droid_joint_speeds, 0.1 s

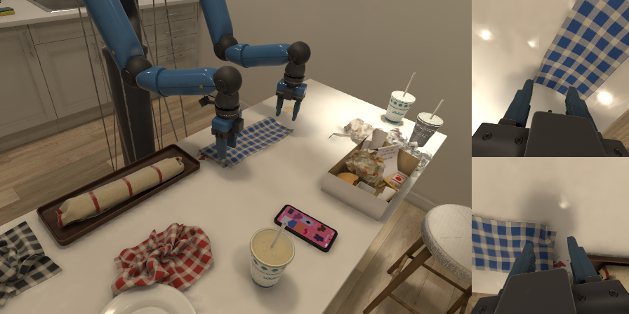R joints -14 22 87 2 -106 0, 558 -88 994, 4 5 -100, 25 -97 -3, 50. L joints 1 21 89 1 -108 -73, 561 225 998, 3 -1 -100, -95 -30 -3, 51. Torso joints 809. Base. Camera 1043 -650 1560, -49 61 -63, 73 67 9

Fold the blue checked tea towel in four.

[0.13, -0.09, 0.22, 0.10, -0.04, -0.64, 0.46, -0.12, -0.12, 0.27, 0.06, -0.06, 0.76, 0.46, 0.000, 0.000, 0.000, 0.00]
